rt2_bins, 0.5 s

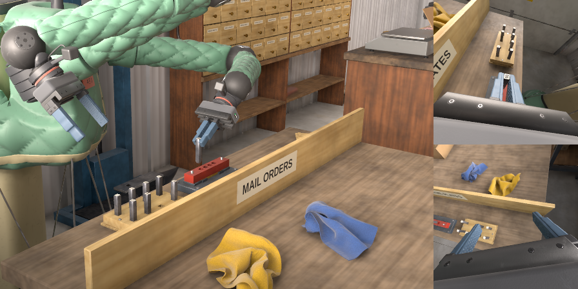R 344 -630 284, 66 -10 -74, -12 -99 3, 110. L 524 -243 135, -41 -71 -58, -87 50 0, 11. Base. Camera 710 -1786 653, -9 94 -32, 100 10 2

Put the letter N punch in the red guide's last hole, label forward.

0 128 128 128 128 128 128 0 131 138 119 128 128 128 255 128 128 128
